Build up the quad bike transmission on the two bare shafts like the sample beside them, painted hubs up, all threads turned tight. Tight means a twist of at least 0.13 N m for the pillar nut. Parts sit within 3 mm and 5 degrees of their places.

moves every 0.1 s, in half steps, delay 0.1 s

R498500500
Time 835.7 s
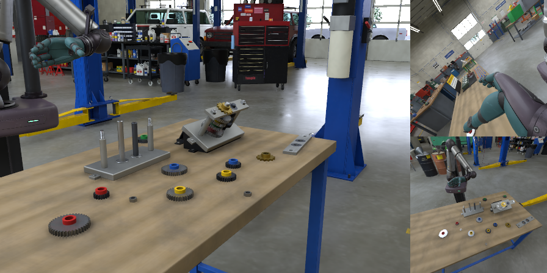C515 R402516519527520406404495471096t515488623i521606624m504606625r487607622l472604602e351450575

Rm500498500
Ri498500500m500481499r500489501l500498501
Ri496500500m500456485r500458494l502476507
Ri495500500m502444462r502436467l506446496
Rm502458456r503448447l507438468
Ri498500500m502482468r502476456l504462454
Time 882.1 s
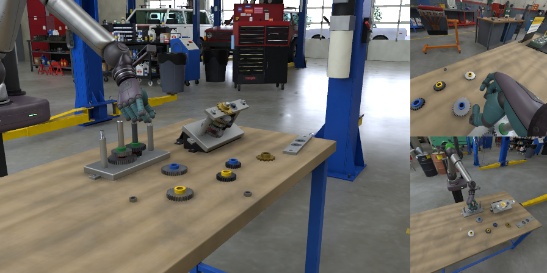C515 R468565516550586500498501400023t517521606i517573608m507544574r490540566l479539560e373465556

R616548464499486492500
R616552464499486492500e579588467
R614558464501486490500e575596466
R612560463501486490500e571604464
R610562463501486490500
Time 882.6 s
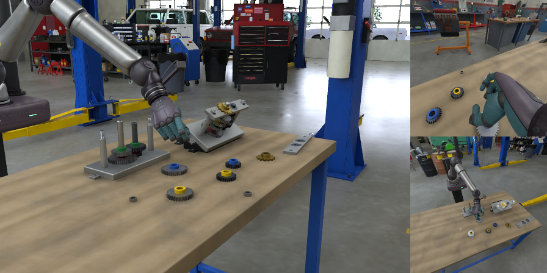C515 R494576508554584505508501400023t517521606i517573608m507544574r490540566l479539560e389483548

R608564463499486492500
R595558466499488492500
R575548472499492494500
R550532480
R525518490500498496500
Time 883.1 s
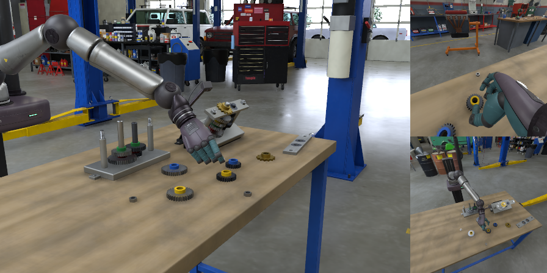C515 R513588502557582509516500401023t517521606i517573608m507544574r490540566l479539560e399506541

hold
hold
hold
R498514500
R498528500
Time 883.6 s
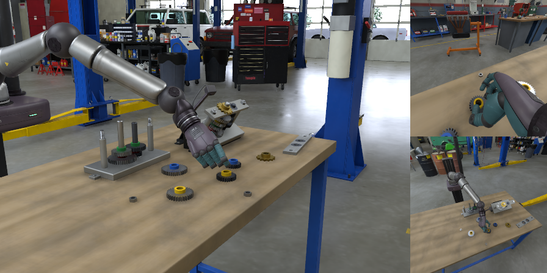C515 R514589502558581510517500401023t517521606i517573608m507544574r490540566l479539560e400509540

R498538500500498500500
R500536500t500505500i500495500
R498526500
R498514502500500500500i500495500
Rt500502500i501495500
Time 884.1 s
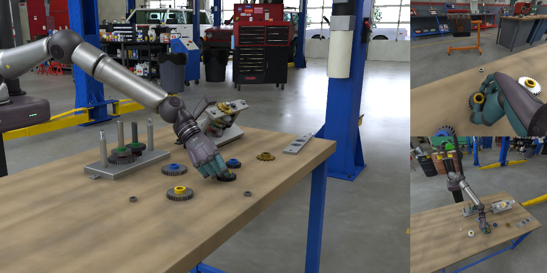C515 R515596502558581510517500402016t517525607i517568608m507544574r490540566l479539560e401513540

Ri501495500
Rt500502500i501495500
Rt500499500i500499500
Rt500505498i501494497m500500498r500500499l500500499
Rt501513495i502488493m500500497r500500497l501500497
Rt502518492i503483490m500500497
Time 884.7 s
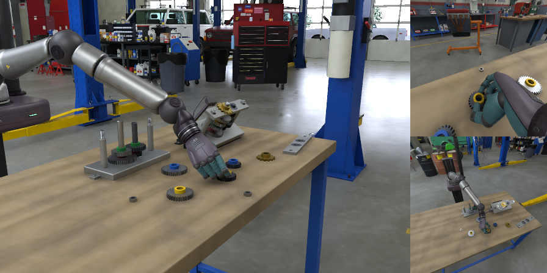C515 R515596502558581510517500401013t517527606i518564608m507544573r490540566l479539559e401514540

Rm500500497r500500497
R496492500t502519491i504481490m500500497r500500497l501500497
R494482499500502500500t501519491m500500497
R483464507500506500500m500500497r500500497
R462446519500516500500m500500497r500500497l500500498e489432533
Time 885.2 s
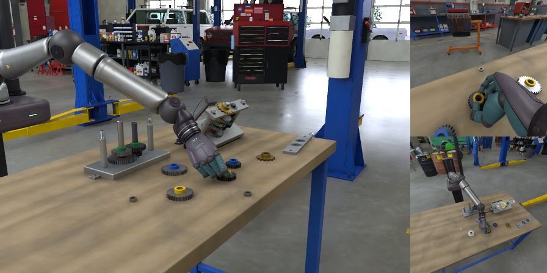C515 R514595502558581510517500401012t518527608i518564608m507544568r490540561l480539555e401512541

R437432533500524500500
R416426545500534500500t501520489m500500497r500501497l500501498
R401424550500540500500
R393424553500546500500
R391428553500548500500t500520489m500501498r499501499l500501499
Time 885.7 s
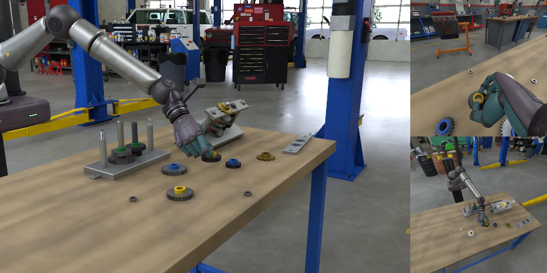C515 R500582510559581498496500400012t519527608i518564608m507544564r491541557l479540552e395490553

R389434555500548500500e459422563
R389438557500550500500
R387442559500550500500r500502499l500501499
R387446559500550502500
R384454560502548502500
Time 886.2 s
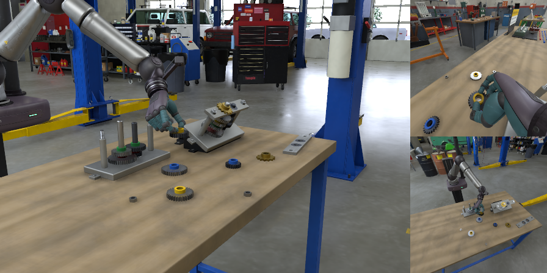C515 R477568520555580477462500408012t518527608i518564608m507545563r490542556l478541551e385474565

R382462560502546502500
R380472560500544500500
R391486555500538500500e467470533
R412498547500530502500
R437506531500520502500
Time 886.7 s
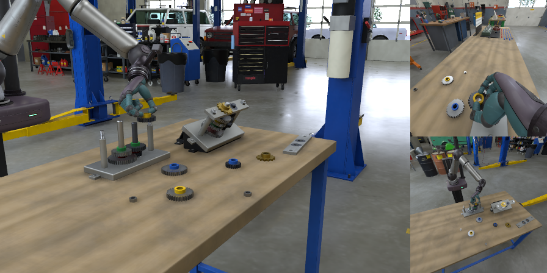C515 R453562532545581462435500424012t518527608i518564608m507545563r490543556l478542551e377466572

hold
R483502507
hold
hold
hold
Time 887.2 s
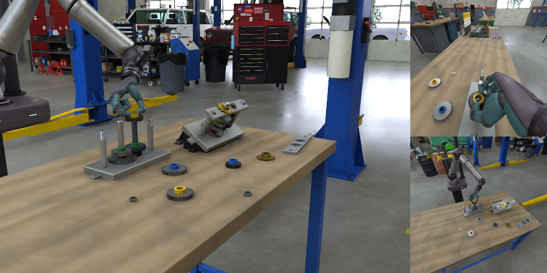C515 R447563535542581459430500428012t518527608i518564608m507545563r490543556l478542551e377466573

R496500498
R496504496
R496510496
R496518498
R496528498500498500500
R498540500500496500500
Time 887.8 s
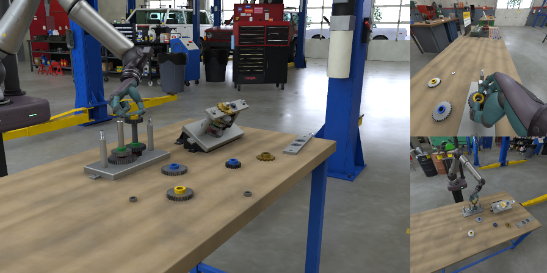C515 R447565534542581459430500428012t519527608i518564608m507545563r490543556l478542551e378467573

R496556498500494500500
R496568498500492500500
R496564500500492500500
R496552500
R496530500
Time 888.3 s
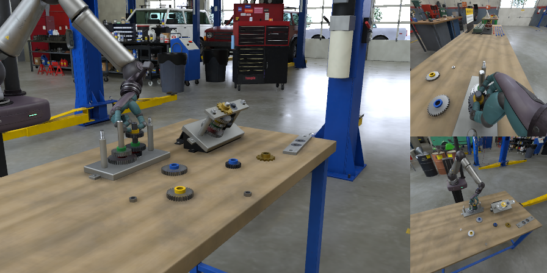C515 R448578534544581461434499425012t518527608i518564608m507545563r490543556l478542551e384472573

hold
hold
hold
Rt499510495i501490495
Rt499500500i500499500
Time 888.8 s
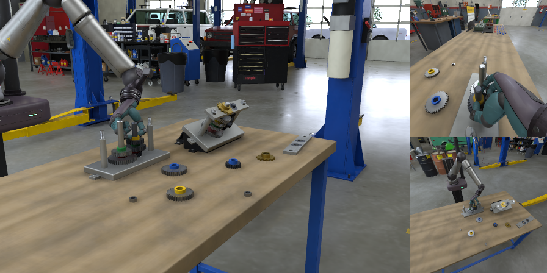C515 R447580534544581461434499425012t518527608i518564608m507545563r490543556l478542551e385473573

Rt500498500i500502500
Rt500495501i500504500
Rt499494501i499507500m500499503r500499502l500499501
Rt498495500i499506499m500499507r500497503l500498505
Rt499500498i500503499m500498507r500498506l500499504
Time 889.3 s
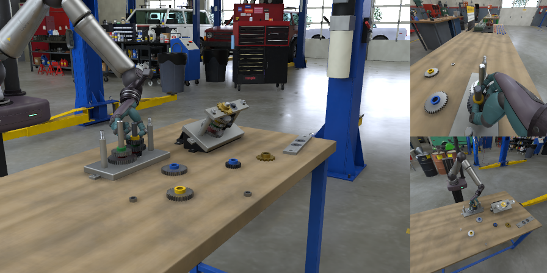C515 R447581534544581461434499425021t518521608i517570608m507544566r490541558l478540552e385473573

Rt499502498m500499507r500499504l501498504
R498488500i500499500m500500505l501499504
R498466500r500500502l501499504
R496438500t500501500r500500502l500501503
R496412500m500500501r500500502l500500502
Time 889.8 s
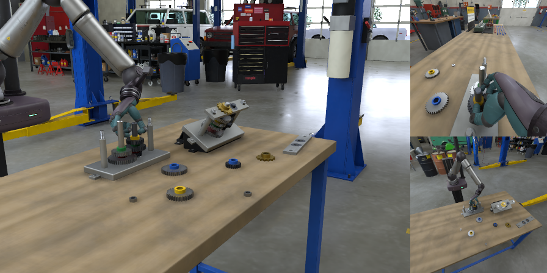C515 R447576534544581461434499425019t517523606i517570608m507543573r490540563l479539559e382471573

R501406490502498500500r500500502e450458498
R510412477502494500500r500500502e456466492
R526434450502488502500t500497500i500503500r500500502e473480482
R543456421502482502500
R557482398502478504500
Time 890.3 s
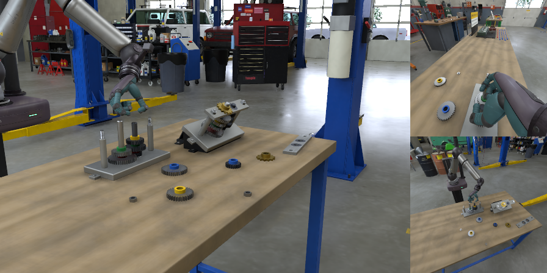C515 R451560528545582465439500421021t517522607i517572608m507543574r490540566l478539560e375464570

R564506387502474504500
R564526385502472504500
R564540385502470504500
R562550389502470504500
R562558391501470506500
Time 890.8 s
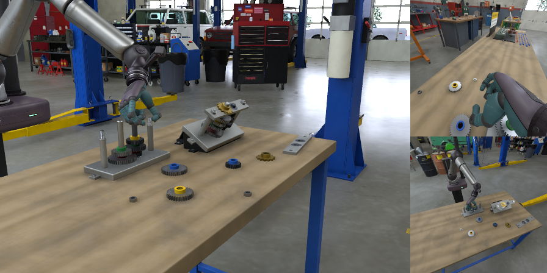C515 R466566504548584476456499410022t517521607i517573608m507543574r490540566l478539560e381471557

R559564393501470506500
R559570395502470504500e542574431
R557572396502470504500e538582429
R557576400502472504500e534590427
R550570412502476502500
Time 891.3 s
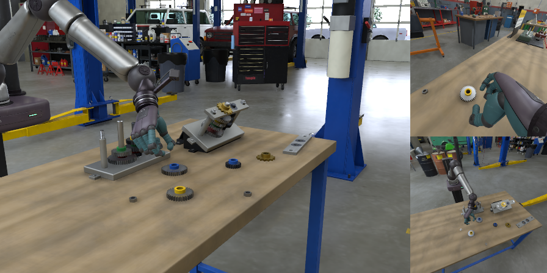C515 R479580483548587487476499403022t517521607i517573608m507543574r490540566l478539560e390487542

R538560429502482502500
R524542452502488500500
hold
R503508490
hold
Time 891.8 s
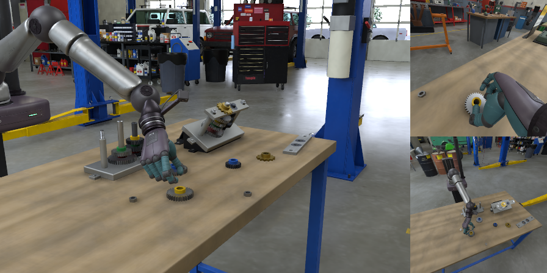C515 R485589473548588493484500401022t517521607i517573608m507543574r490540566l478539560e392498534

hold
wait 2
R498514502
R498528502
R500538502
R500536500t500505500i500495500
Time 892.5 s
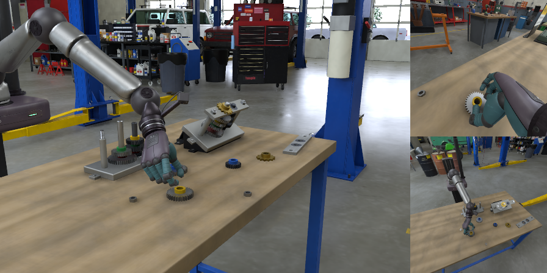C515 R485592473548588493484500401022t517521607i517573608m507543574r490540566l478539560e393500534

R498526502
R496516502i500495500
Ri500495500
Rt500501500i500495500
Rt500502500i500498500
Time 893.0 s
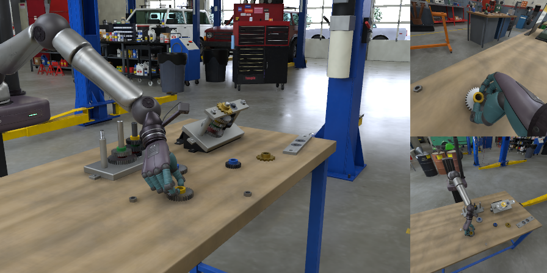C515 R485597473548588492484500401014t517526607i517566608m507543574r490540566l478539560e394503534

Rt501503500i500501500
Rt501502499i501496499
Rt501508496i502489495m500500498r500500498l501501498
Rt501515493i503483491m500500497r500500497
Rt501517492i503483490m500500497l501500497
R498492500t502519492i504482490m500500497r500500497l501500497
R496482502i504481490m500500497r500500497
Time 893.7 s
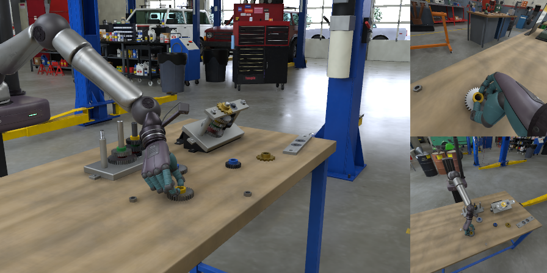C515 R485597473548588493484500401012t517528606i517564608m507543571r490540563l479539557e394502534

R489464509m500500497r500500497l500500498
R478442522t501519490m500500497r500500497l500500498
R463424539e473422532
R449412556m500500497r500501497l500501498
R438410565
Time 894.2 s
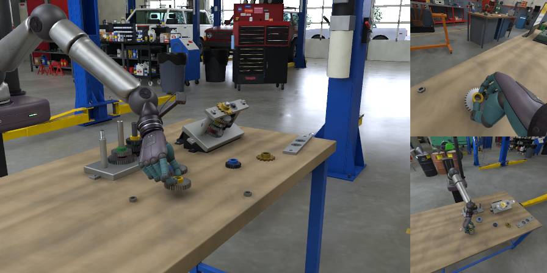C515 R481587478548587493484500401011t517528607i517564608m507543567r490540559l479539554e390490538

R432412572500498500500
R427418576m500501498r499501499l500501498
R425422580
R423428584500498500500
R420434586m500501499r500501499l500501499
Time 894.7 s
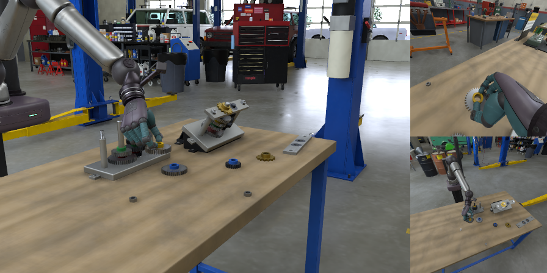C515 R467570493548587493485500401012t517528607i517564609m507544563r490542557l478541551e376469549

R416442587e425430556
R414448589500498502500e423438556
R414460591e423446552
R414474591502498502500e426454546
R421490584502498500500
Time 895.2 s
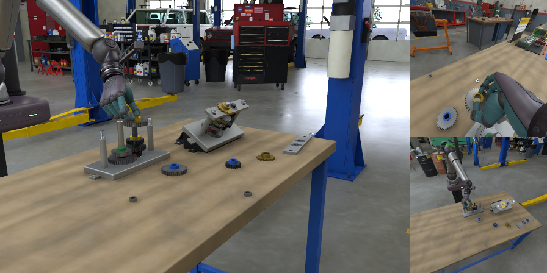C515 R450559512548587493487500401012t517528607i517564609m507545563r490542556l478542550e360456561

R436502567
R456508544500498500500
R476506524
hold
hold
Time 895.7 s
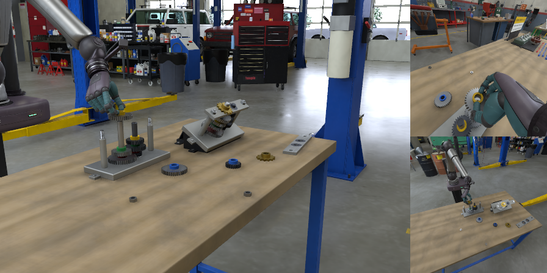C515 R440559523548587494488500401012t517528607i517564609m507545563r490542556l478542550e354453565

hold
hold
R496504500
R496514500
R496524500
R496532498
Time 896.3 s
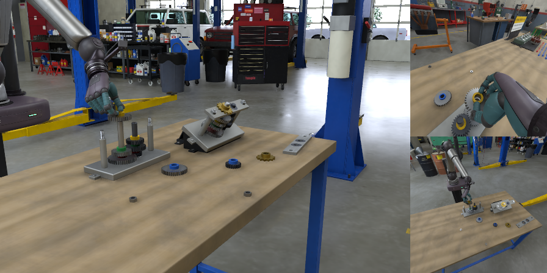C515 R440561524548587494488500401012t517528607i517564609m507545563r490542556l478542550e355454564

R496548500500496500500
R496562500
R496570500500494500500
R496566500
R496550500500496500500
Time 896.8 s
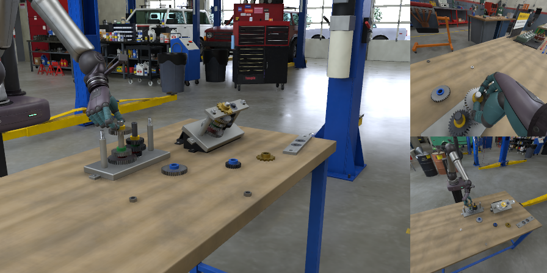C515 R439573523548588495490500400012t517528607i518564609m507545563r490542556l478542550e365458563

R496534500
R498524500
R498520500
R498512500
hold
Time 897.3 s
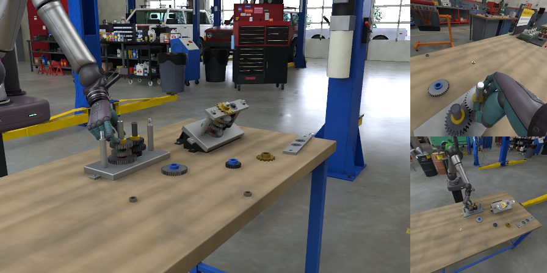C515 R439580523548588496492500400012t517528607i518564609m507545563r490542556l478542550e370461563

hold
hold
R498502500t500510496i502490495
Rt499500500i500499500
Rt500498500i500502500
Rt499495500i499504500
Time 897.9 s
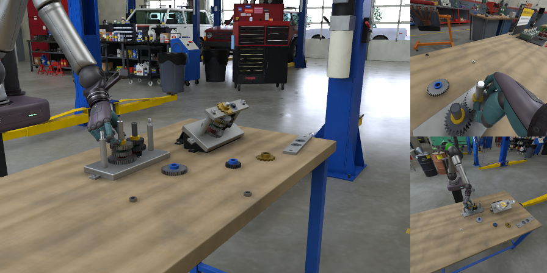C515 R440581523548588496492500400013t517527607i518565609m507545563r490542556l478542550e370462563

R496500500t499494500i499507500m500499503r500499502l500499501
Rt499495500i499506499m500499507r500497503l501498505
Rt500496500m500498507r500498506l500499504
Rt500498499i500502499m500499507l501498504
R498488500i500500499m500500505r500500503l500499504
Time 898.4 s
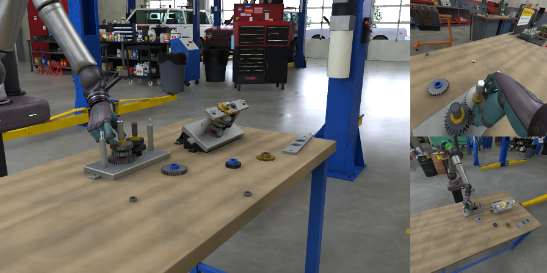C515 R439581524548588496492500400022t517520607i517572608m507543570r490540561l478540555e370462563

R498468500t500501500i500499500r500500502l501499504
R498442500t500503500r500500502
R496416500i500499500r500500502
R502408498500498498500i500499500r500500502l500500501
R512416499499492494500r500500502
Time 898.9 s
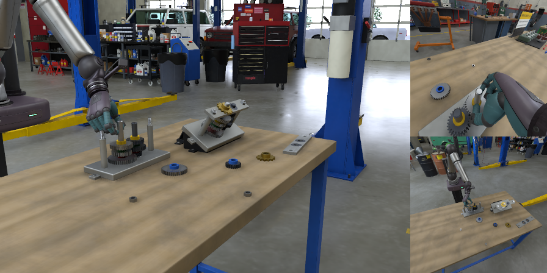C515 R440569523548587496492500400020t517523606i517571607m507544574r490540564l479539559e360456564

R534430501497484488500t500498500i500502500m500500501
R558440505494476481500
R578444505490470477500
R590448506490464473500
R594458508490462473500
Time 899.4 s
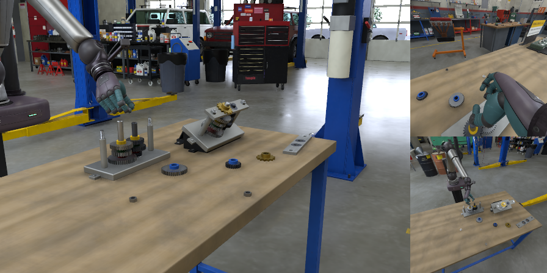C515 R453556524559581501509495401022t517521606i517573607m507544574r490540566l478539559e357454564

R598466508490462473500
R604476509490462475500
R612482508492460475500
R618494506494460479500
R622506504495462484500
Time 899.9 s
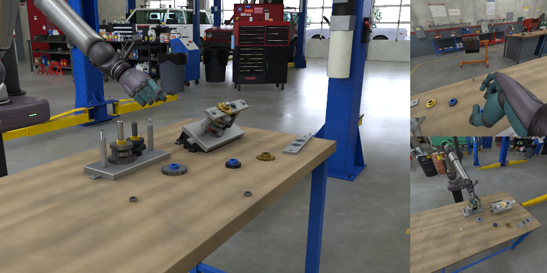C515 R476551527570570515535485407022t517521606i517573607m507544574r490540566l479539559e365460555

R622522502497466490500
R622538502498470496500
R614554500500474504500
R607570497501480510500
R597584494503484516500
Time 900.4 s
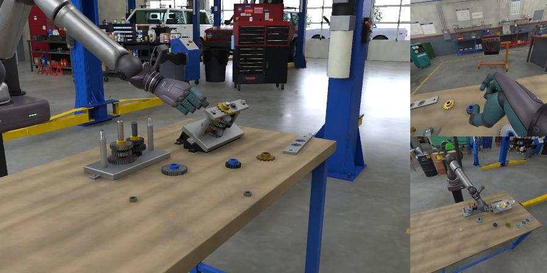C515 R502559528566569529554484417022t517521606i517573607m507544574r490540566l479539559e381476544

R587596493504488520500
R575604494504490524500
R565608495504494524500
R550600496504496522500
R536582497502496518500
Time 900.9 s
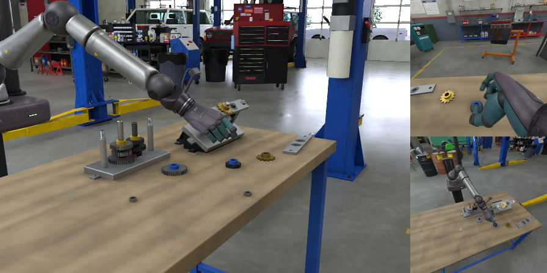C515 R518581527551578536561496421022t517521606i517573607m507544574r490540566l479539559e399498552

R520556498501498512500
R508530499
R502512500500500502500
R498502500
hold
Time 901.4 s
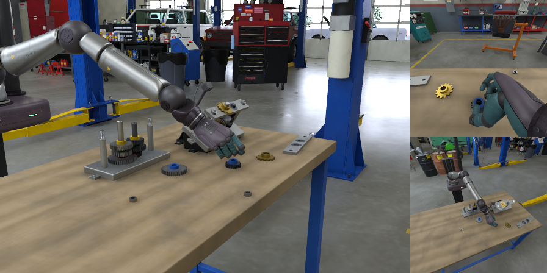C515 R520589527546581537562500422022t517521606i517573607m507544574r490540566l479539559e403507554

hold
R496512500
R498526500
R498538500
R498536498t500505500i500495500
R496526498
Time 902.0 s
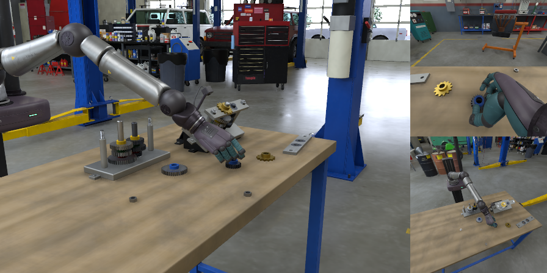C515 R520594527546581537562500422022t517521606i517573607m507544574r490540566l479539559e404511553

R496512498i500495500
Ri500495500
R496500500500498500500t500501500i500495500
Rt500502500i500500501
Rt500499500i500499500
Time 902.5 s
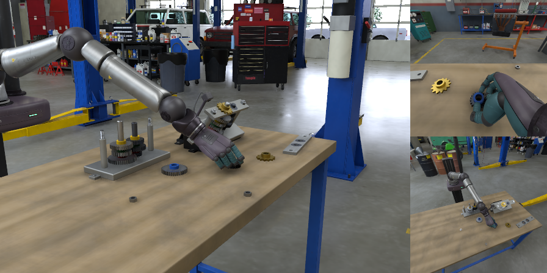C515 R520596526546581537563500422014t517526606i517565608m507544574r490540566l479539559e404512552

R498500500500500500500t500505498i501493497m500500498r500501499l500500499
Rt501512495i503486493m500500497r500500497l501500497
Rt502518493i504483491m500500497
Ri503484491m500500497r500500497
R496492500t501519492i501482490m500500497r500500497l501501498
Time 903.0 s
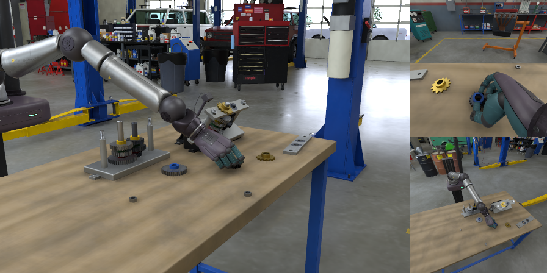C515 R520596526546581537563500422012t518527606i523564608m507544571r490540563l479539557e405512552

R492484497500502500500i499482490m500500497l501501498
R477472488500504500500m500500497r500500497l500500498
R454460474500510500500t502519490m500500497r500500497l500500498
R429454458500514498500
R410452446500520500500m500500497r500501498l500501498
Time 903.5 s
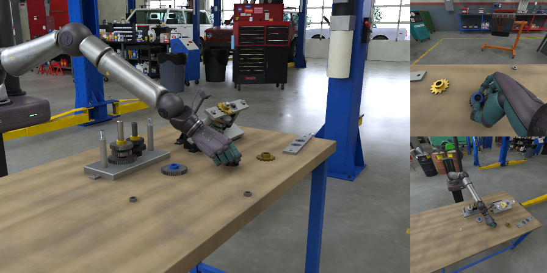C515 R516592524547581535560500420012t518527608i517564608m507544567r490540559l479540554e401503551

R397452437500522500500
R391454435500524500500
R387458434500526500500m500501498r499501499l500501499
R387462432500526500500
R387464432500528500500
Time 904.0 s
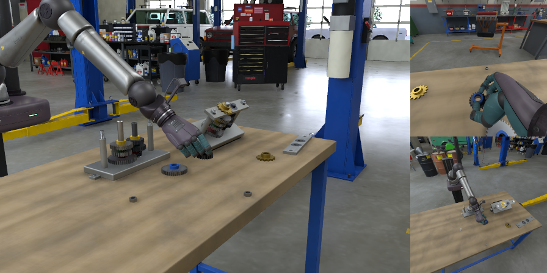C515 R495583510553581527546500411012t518527608i518564608m507544563r490541557l478541552e390484548

R388464430500528500500r500501499l500501499
R388466430500530502500
R385466432500530502500
R385468432500530500500
R385468432500530500500
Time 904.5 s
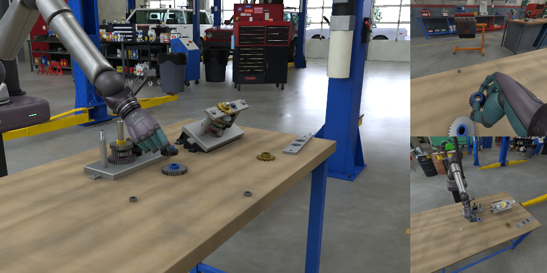C515 R472576495557581515526500403012t518527608i518564608m507545563r490542556l478542551e379472548

R386470430500530500500
R387470432500532500500
R388472430500532500500
R387472432500532500500
R386472430500532500500
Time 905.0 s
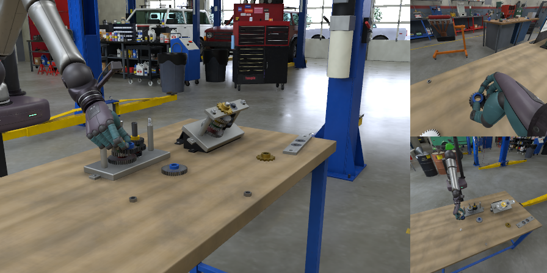C515 R449570480559581502503500400012t518527607i518564608m507545563r490542556l478542551e371465550

R385472432500532500500
R385472432500532500500
R387474432500532500500
R385476432502532502500
R388474430500532500500
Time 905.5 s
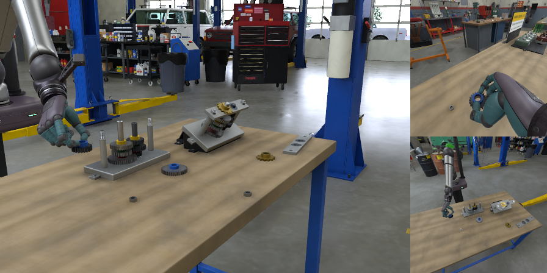C515 R425564465558581488480500402012t518527607i518564608m507545563r490542556l478542551e366461553

R385474432500530500500
R385476432500530500500
R385476432500530500500
R387478432500530500500
R388478430500530500500
